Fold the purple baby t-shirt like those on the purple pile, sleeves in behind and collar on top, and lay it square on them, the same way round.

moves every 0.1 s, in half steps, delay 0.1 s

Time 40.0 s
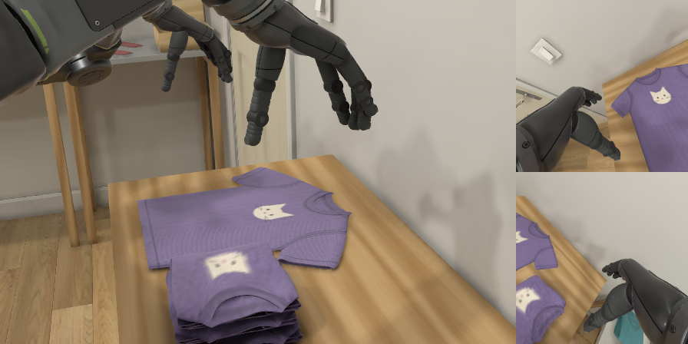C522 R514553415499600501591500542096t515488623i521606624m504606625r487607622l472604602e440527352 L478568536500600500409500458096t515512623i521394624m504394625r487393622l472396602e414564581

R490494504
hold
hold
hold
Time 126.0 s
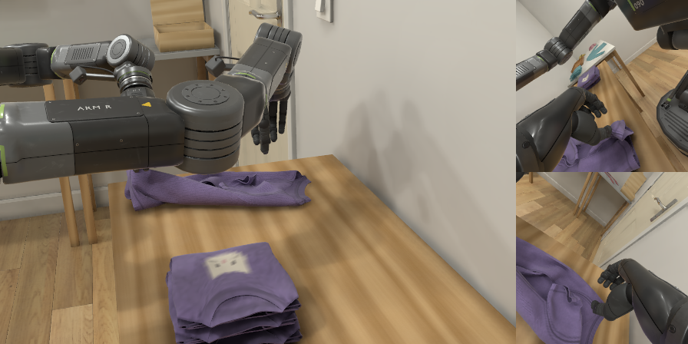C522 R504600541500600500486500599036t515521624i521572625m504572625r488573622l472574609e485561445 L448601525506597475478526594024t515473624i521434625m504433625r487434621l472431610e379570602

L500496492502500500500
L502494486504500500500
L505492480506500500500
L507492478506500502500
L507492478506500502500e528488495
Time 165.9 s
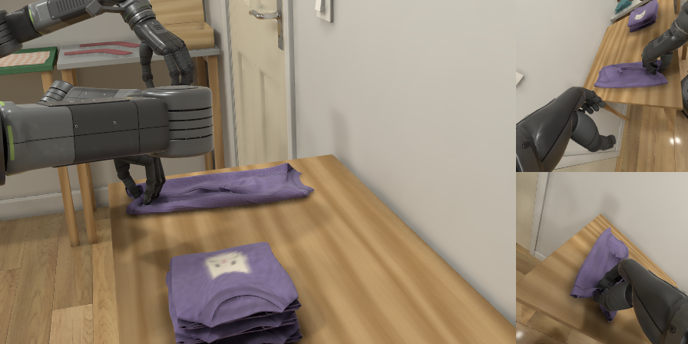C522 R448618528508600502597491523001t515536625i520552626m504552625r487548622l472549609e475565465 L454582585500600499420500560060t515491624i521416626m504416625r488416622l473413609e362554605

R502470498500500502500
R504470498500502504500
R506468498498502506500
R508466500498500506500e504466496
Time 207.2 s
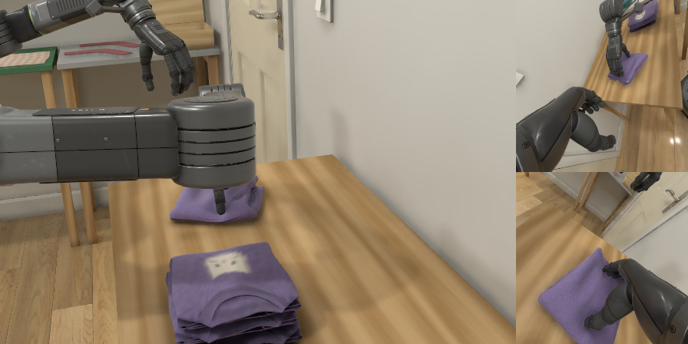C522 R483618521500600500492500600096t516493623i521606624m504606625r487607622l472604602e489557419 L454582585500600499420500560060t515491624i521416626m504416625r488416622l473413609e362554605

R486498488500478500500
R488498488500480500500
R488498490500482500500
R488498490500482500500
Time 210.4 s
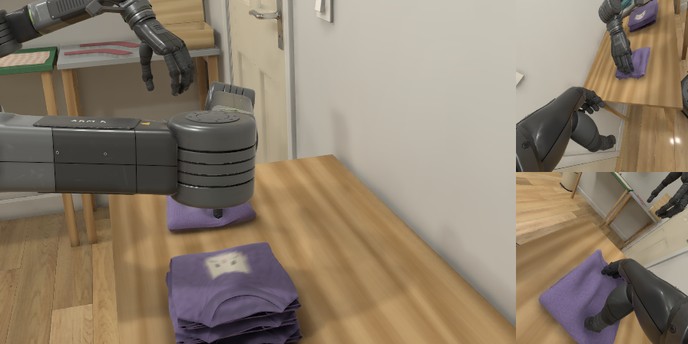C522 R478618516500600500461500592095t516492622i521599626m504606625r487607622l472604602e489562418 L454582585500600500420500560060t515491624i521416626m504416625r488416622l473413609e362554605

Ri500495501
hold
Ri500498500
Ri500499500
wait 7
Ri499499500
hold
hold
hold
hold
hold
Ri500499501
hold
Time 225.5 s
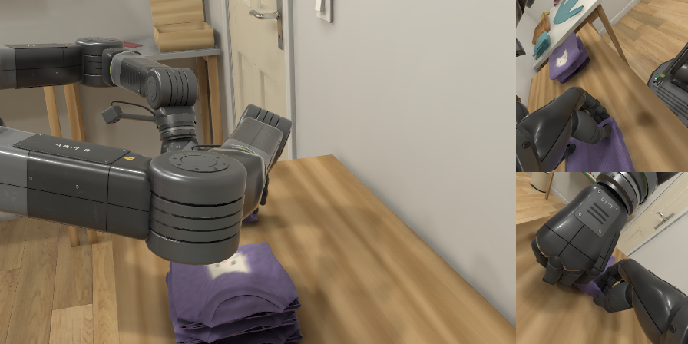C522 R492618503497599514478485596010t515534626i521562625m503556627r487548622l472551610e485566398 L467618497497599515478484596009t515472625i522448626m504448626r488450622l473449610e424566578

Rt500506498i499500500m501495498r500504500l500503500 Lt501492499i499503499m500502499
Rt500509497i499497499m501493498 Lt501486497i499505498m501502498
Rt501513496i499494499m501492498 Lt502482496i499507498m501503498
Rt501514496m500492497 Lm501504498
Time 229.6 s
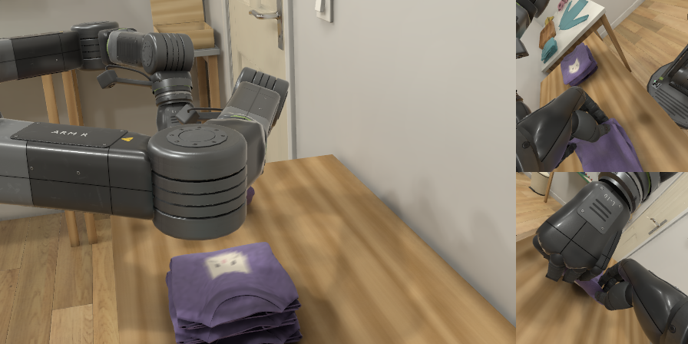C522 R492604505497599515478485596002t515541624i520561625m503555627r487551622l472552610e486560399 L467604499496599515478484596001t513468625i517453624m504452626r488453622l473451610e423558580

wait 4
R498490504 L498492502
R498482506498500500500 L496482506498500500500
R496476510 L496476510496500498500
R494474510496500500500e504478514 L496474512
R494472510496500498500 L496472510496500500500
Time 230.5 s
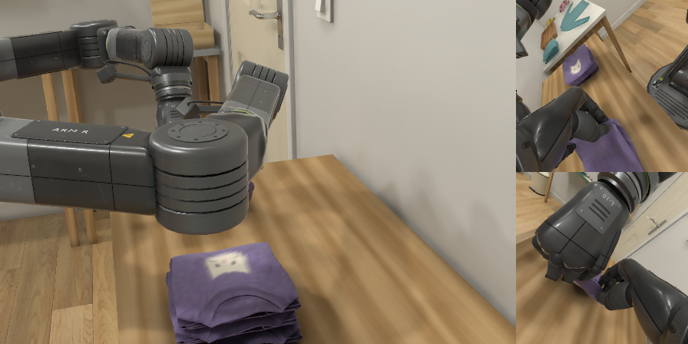C522 R492602506496599514478485596002t515541624i520561625m503555627r487551622l472552610e486559400 L467602500497599514478485596001t513468625i517453624m504452626r488453622l473451610e422557581

R496470512496500498500 L496470510496498500500
R496470512 L496470512496498500500
R498466512496500500500 L496466512496500498500
R496462510496500498500 L496464510496500498500
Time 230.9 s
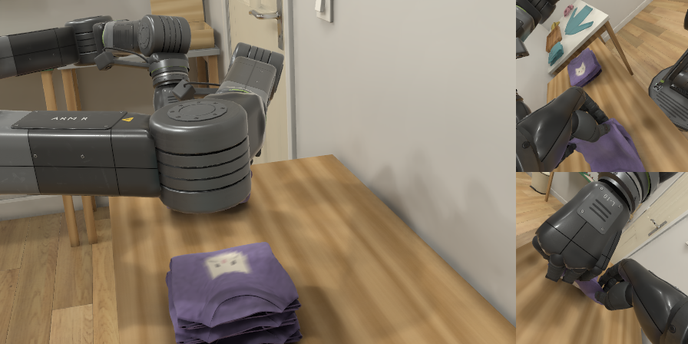C522 R491596508497599512478488597002t515541624i520561625m503555627r487551622l472552610e487554403 L466596502497599512477488597001t513468625i517453624m504452626r488453622l473451610e420555583

R496462510494500498500 L496462508496500500500
R496462508494500498500 L496462508494500500500
R496460508494500500500 L496462508494500500500
R496460508494500500500 L496460508494500498500e490486510
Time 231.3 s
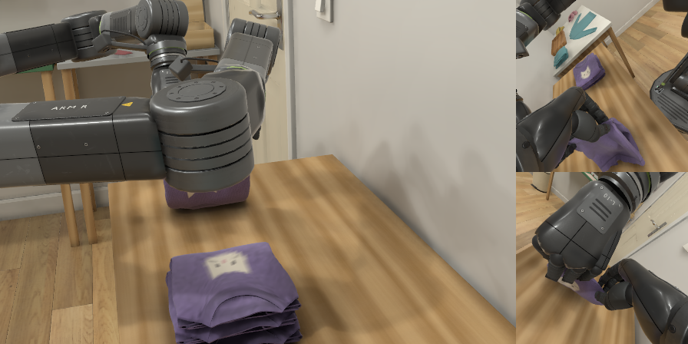C522 R491589509498600508477492597002t515541624i520561625m503555627r487551622l472552610e488550407 L466589504498600508477491597001t513468625i517453624m504452626r488453622l473451610e418553584

R496458508494500498500e499468518 L496458508494500498500e490482508
R496458506494500498500 L498458508494500498500
R498456506494500498500 L498456506494500498500
R498458504492500498500 L496458504494500500500
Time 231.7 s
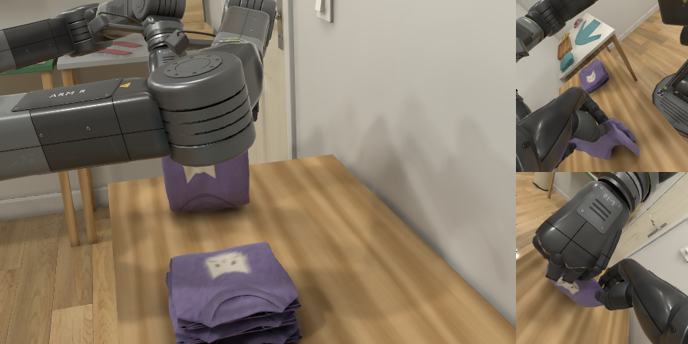C522 R490581511499600504477496597002t515541624i520561625m503555627r487551622l472552610e487544410 L465581505499600504477496597001t513468625i517452624m504451626r488453622l473451610e416550586

R498458502494500498500 L498460502494500500500
R498458500 L498462500
R498462496 L498462496
R498462494 L498462492
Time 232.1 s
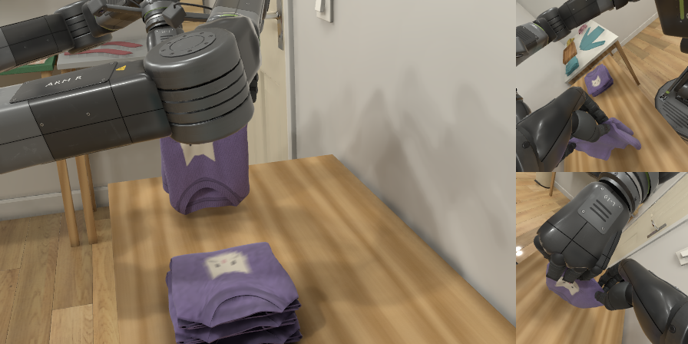C522 R490573511500600500477500597002t515541624i520560625m503555627r487551622l472552610e487539413 L465573506500600500477500597001t513468625i517452624m504451626r488453622l473451610e415548586

R500464490 L500462490
R500464488 L502464488
R502466486e494480494 L502466486e508480490
R502468484 L500470484e508478488
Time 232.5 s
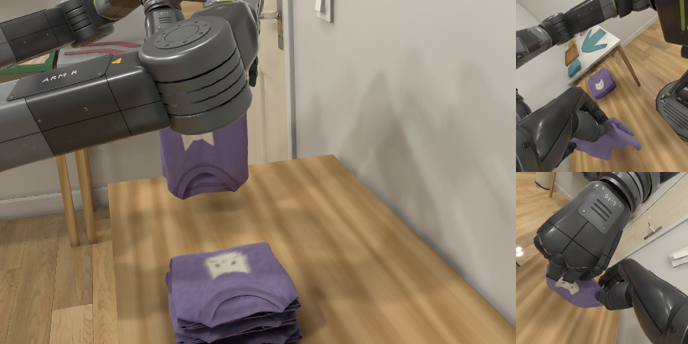C522 R491566510500600500477500597002t515541624i520560625m503555627r487551622l472552610e486537413 L466566504500600500477500597001t513468625i517452624m504451626r488453622l473451610e417545584

R500470484 L500470484
R500472484 L500472484500500498500
R500474484 L500474484
R502476484 L502476486
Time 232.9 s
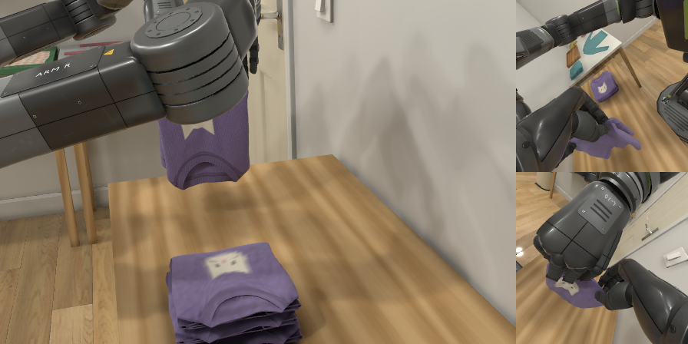C522 R491560507500600501477500597002t515541624i520560625m503555627r487551622l472552610e485533411 L466560501500600500477500597001t513468625i517452624m504451626r488453622l473451610e419540581

R502478486 L500480486
R500486492 L500488490
R498494498498500500500 L498494496
hold
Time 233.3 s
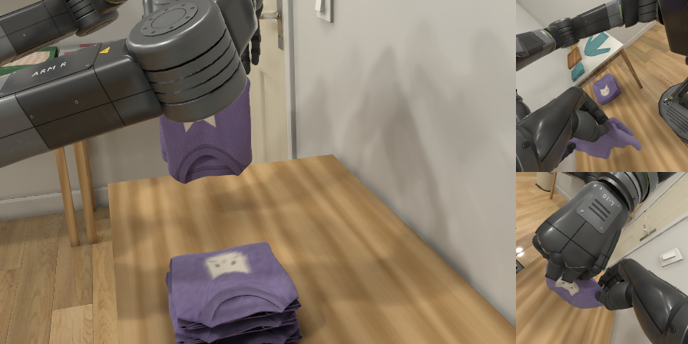C522 R492557504500600501477499597002t515541624i520560625m503555627r487551622l472552610e485532409 L467557498500600500477500597001t513468625i517452624m504451626r488453622l473451610e421538579

hold
hold
hold
hold
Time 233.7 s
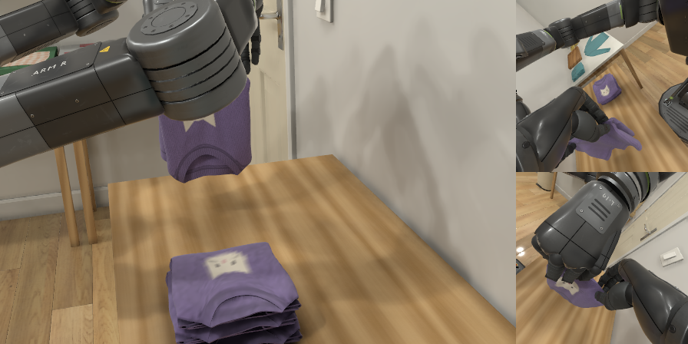C522 R492557504500600500477500597002t515541624i520560625m503555627r487551622l472552610e485532410 L467557499500600500477500597001t513468625i517452624m504451626r488453622l473451610e421538579

hold
hold
hold
hold
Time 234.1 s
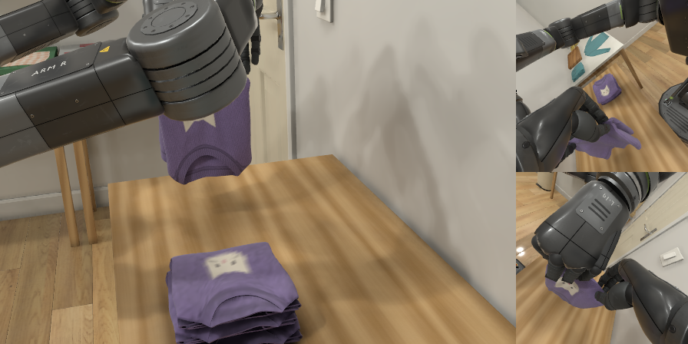C522 R492557504500600500477500597002t515541624i520560625m503555627r487551622l472552610e485532410 L467557498500600500477500597001t513468625i517452624m504451626r488453622l473451610e421538579

hold
hold
hold
hold
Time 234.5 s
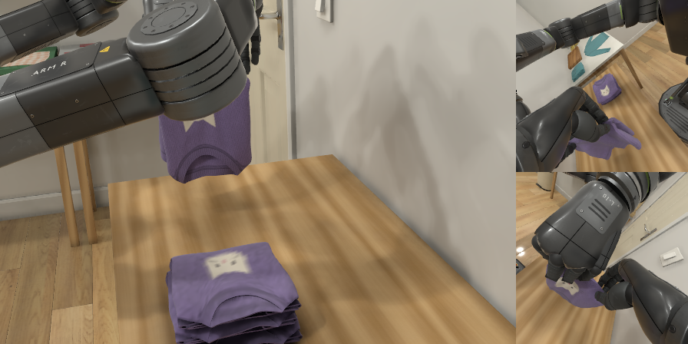C522 R492557504500600500477500597002t515541624i520560625m503555627r487551622l472552610e485532410 L467557498500600500477500597001t513468625i517452624m504451626r488453622l473451610e421538579

hold
hold
hold
hold
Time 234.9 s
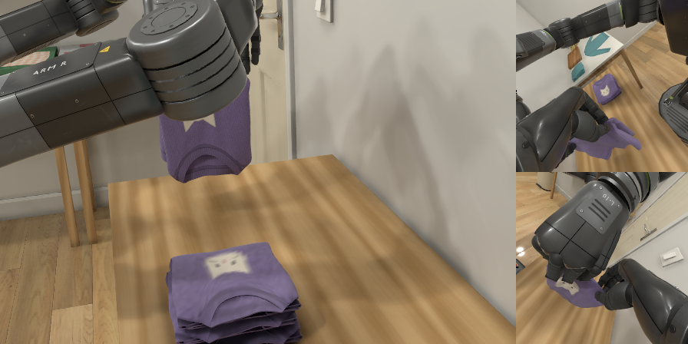C522 R492557504500600500477500597002t515541624i520560625m503555627r487551622l472552610e485532410 L467557498500600500477500597001t513468625i517452624m504451626r488453622l473451610e421538579

B500498500
B498490500
B496477500
B494463500
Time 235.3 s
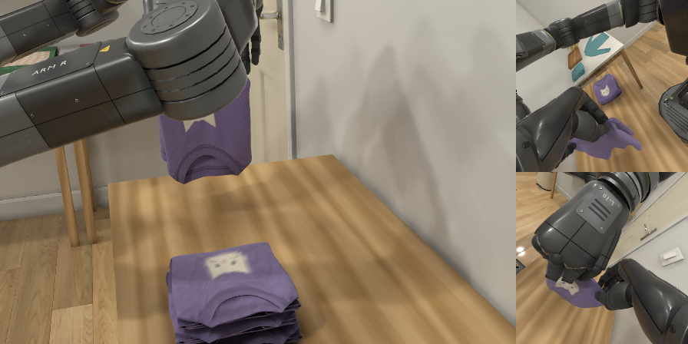C522 R492557504500600499477501597002t515541624i520560625m503555627r487551622l472552610e485532408 L467557498500600500477500597001t513468625i517452624m504451626r488453622l473451610e421538578

B492452500
B490444500
B490440501
R496498502 B490440501
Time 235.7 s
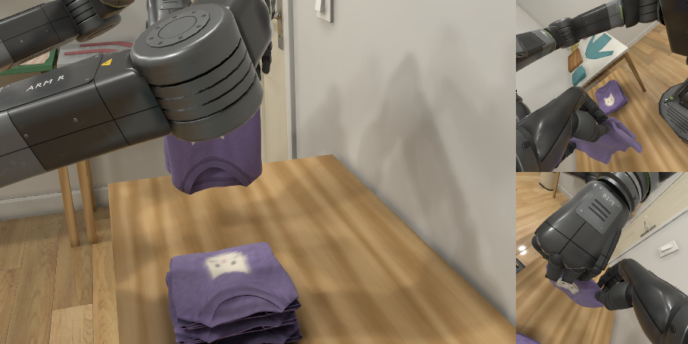C522 R497557484500600500477500597002t515541624i520560625m503555627r487551622l472552610e489532389 L472557478500600500477500597001t513468625i517452624m504451626r488453622l473451610e426538559

B490443501
B491449500
B493460500
B495472500
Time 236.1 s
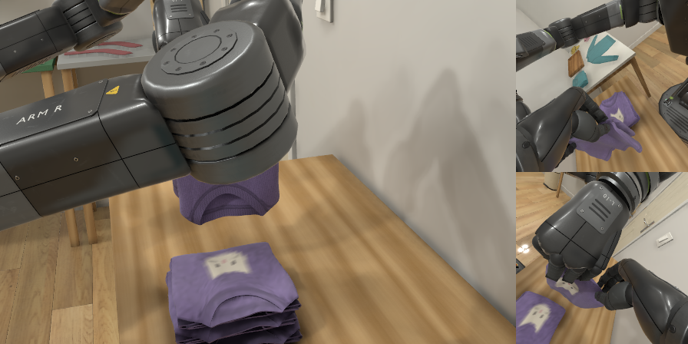C522 R502557461500600500477500597002t515541624i520560625m503555627r487551622l472552610e495532367 L477557455500600501477500597001t513468625i517452624m504451626r488453622l473451610e431538536

L496498510498500500500 B498486500
hold
hold
hold
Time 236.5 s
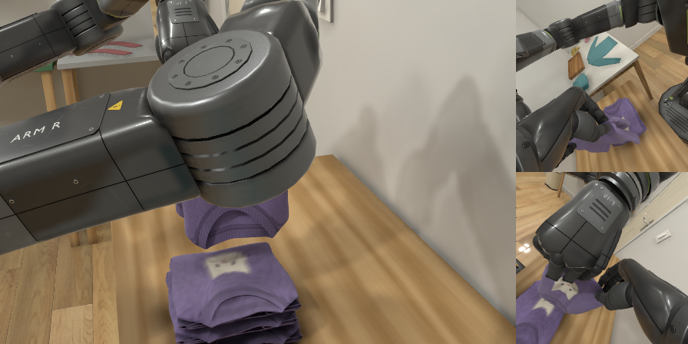C522 R504557454500600500477500597002t515541624i520560625m503555627r487551622l472552610e497532360 L479557448500600500477500597001t513468625i517452624m504451626r488453622l473451610e432538529

hold
hold
hold
hold
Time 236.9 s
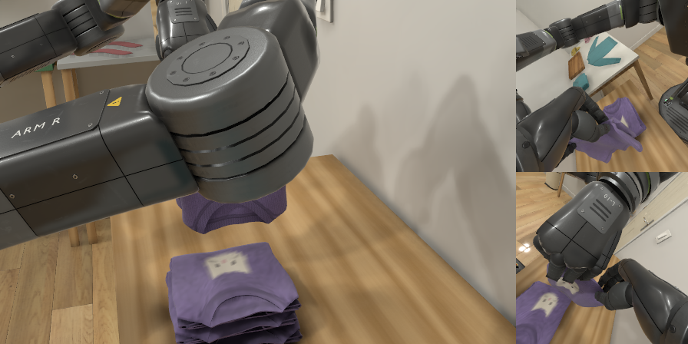C522 R504557454500600500477500597002t515541624i520560625m503555627r487551622l472552610e497532359 L479557448500600500477500597001t513468625i517452624m504451626r488453622l473451610e432538529

hold
hold
hold
hold
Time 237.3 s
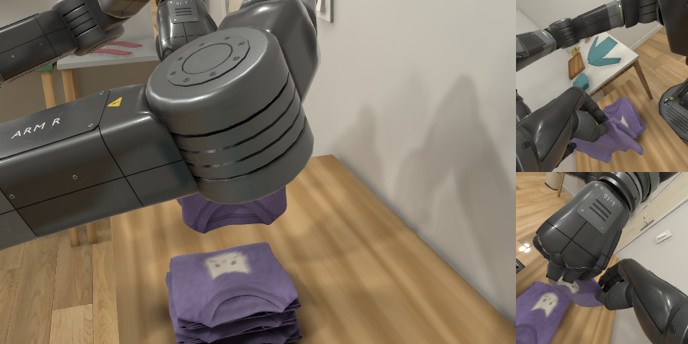C522 R504557454500600500477500597002t515541624i520560625m503555627r487551622l472552610e497532359 L479557448500600500477500597001t513468625i517452624m504451626r488453622l473451610e432538529

hold
hold
hold
hold
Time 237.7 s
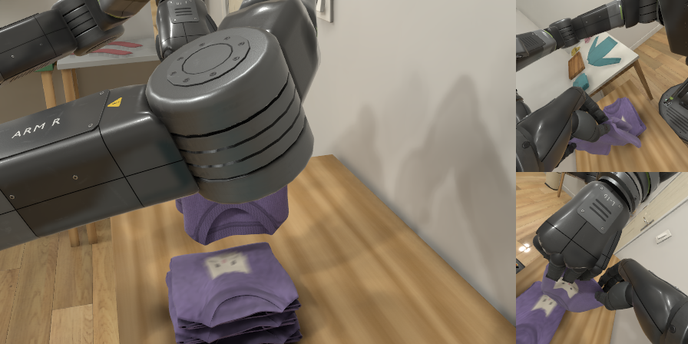C522 R504557454500600500477500597002t515541624i520560625m503555627r487551622l472552610e497532359 L479557448500600500477500597001t513468625i517452624m504451626r488453622l473451610e432538529

hold
hold
hold
hold
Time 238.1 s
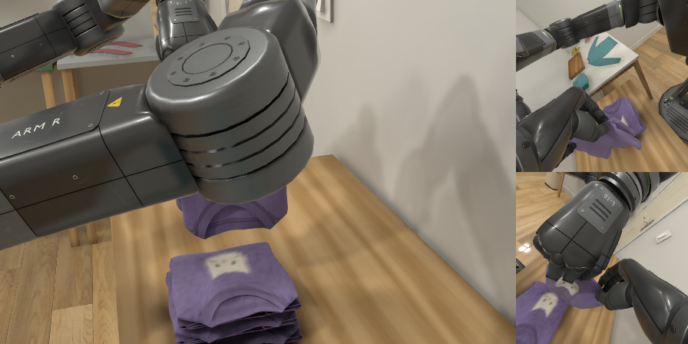C522 R504557454500600500477500597002t515541624i520560625m503555627r487551622l472552610e497532359 L479557448500600500477500597001t513468625i517452624m504451626r488453622l473451610e432538529

hold
hold
hold
hold
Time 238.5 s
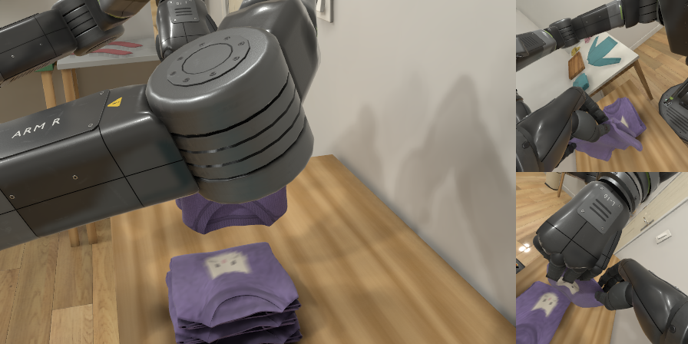C522 R504557454500600500477500597002t515541624i520560625m503555627r487551622l472552610e497532359 L479557448500600500477500597001t513468625i517452624m504451626r488453622l473451610e432538529

hold
hold
hold
hold
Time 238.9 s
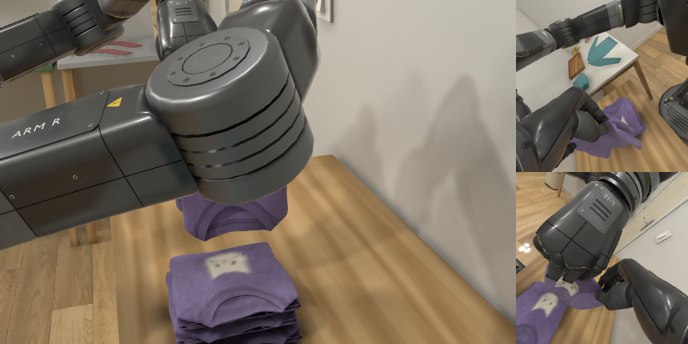C522 R504557454500600500477500597002t515541624i520560625m503555627r487551622l472552610e497532359 L479557448500600500477500597001t513468625i517452624m504451626r488453622l473451610e432538529

hold
hold
hold
hold
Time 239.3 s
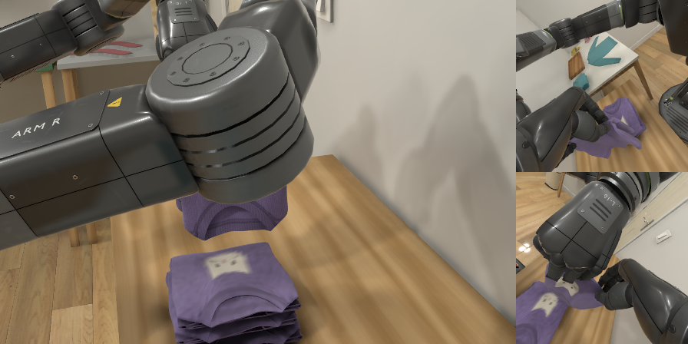C522 R504557454500600500477500597002t515541624i520560625m503555627r487551622l472552610e497532359 L479557448500600500477500597001t513468625i517452624m504451626r488453622l473451610e432538529

hold
hold
hold
hold
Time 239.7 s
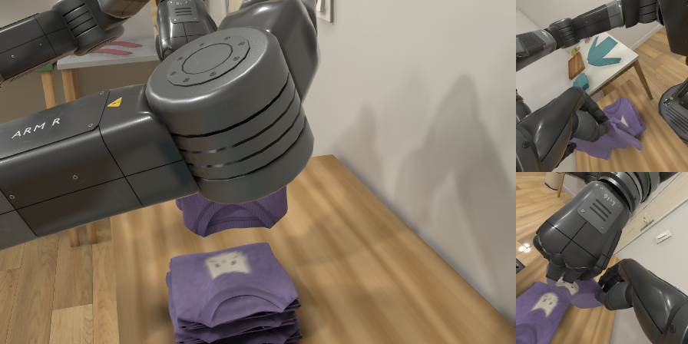C522 R504557454500600500477500597002t515541624i520560625m503555627r487551622l472552610e497532359 L479557448500600500477500597001t513468625i517452624m504451626r488453622l473451610e432538529

hold
hold
hold
hold
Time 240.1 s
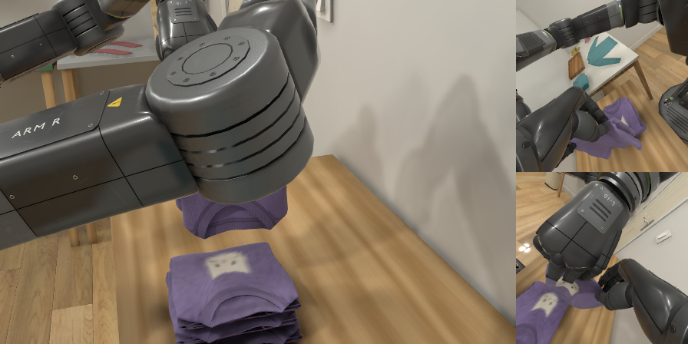C522 R504557454500600500477500597002t515541624i520560625m503555627r487551622l472552610e497532359 L479557448500600500477500597001t513468625i517452624m504451626r488453622l473451610e432538529

hold
hold
hold
R496498490 L496498490
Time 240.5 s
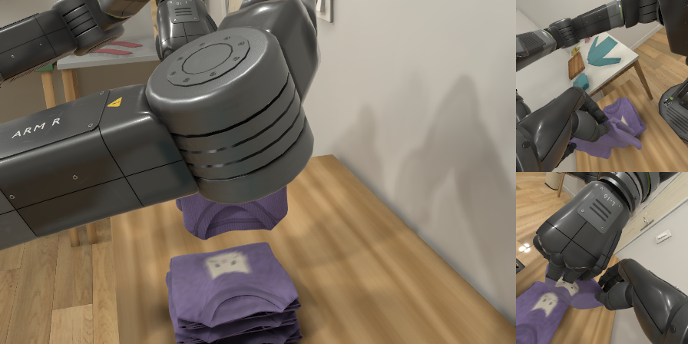C522 R504557454500600500477500597002t515541624i520560625m503555627r487551622l472552610e497532359 L479557448500600500477500597001t513468625i517452624m504451626r488453622l473451610e432538529

R497498482498500500500 L497498482498500500500
R497498474 L495498474
R495496472498500500500 L497498472498500498500
R495498470496500498500 L497498470498500498500
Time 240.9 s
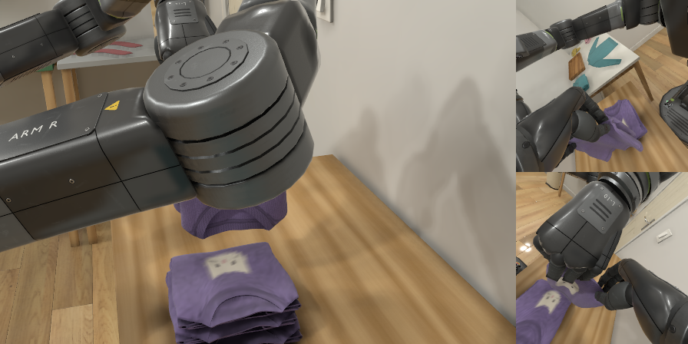C522 R504557451500600499477501597002t515541624i520560625m503555627r487551622l472552610e497532357 L478557445500600499477501597001t513468625i517452624m504451626r488453622l473451610e434538528

R497498468 L497498470496500500500
R497498468496500500500 L497498468496500500500
R497496468 L497498466496500498500
R495496466496500500500 L497498464496500498500
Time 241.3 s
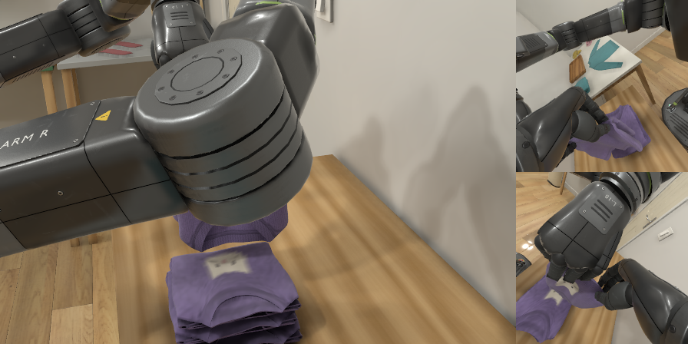C522 R503557445501600497477503597002t515541624i520560625m503555627r487551622l472552610e496533352 L478557439500600497477503597001t513468625i517452624m504451626r488453622l473451610e436538525

R495498464496500498500 L497498464
R497498462496500498500 L497498462496500500500
R499498460496500500500e491498472 L499498462496500498500e513492480
R499496460496500500500 L499500460494500498500
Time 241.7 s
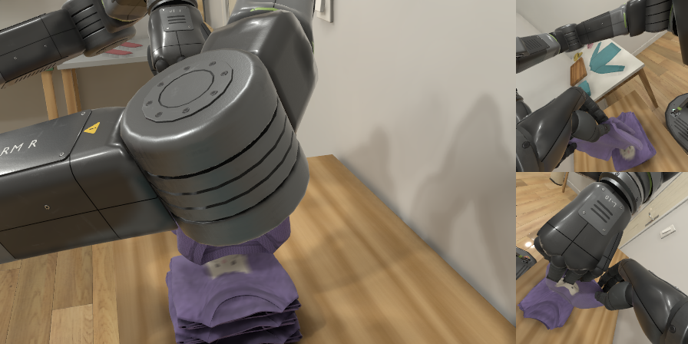C522 R503557437502600495477506597002t515541624i520560625m503555627r487551622l472552610e495534347 L478557432501600495477505597001t513468625i517452624m504451626r488453622l473451610e439537521

R499496460496500498500 L499500462
R499498462496500498500 L499500460496500500500
R501498462494500500500 L501498460494500500500
R503498460494500500500 L503498460494500498500
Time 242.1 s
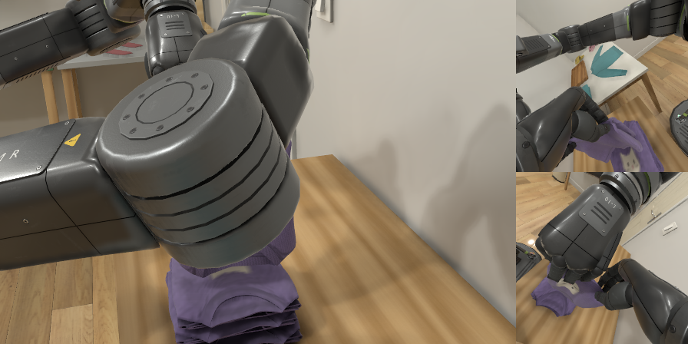C522 R504557429502600492477508597002t515541624i520560625m503555627r487551622l472552610e492534340 L479557423502600492477508597001t513468625i517452624m504451626r488453622l473451610e442536516

R503498460494500500500 L503500460494500498500
R503500458494500498500 L503500460494500498500
R503502458492500498500 L505502458492500498500
R507504456492500498500e487500476 L507504458492500498500e515502472
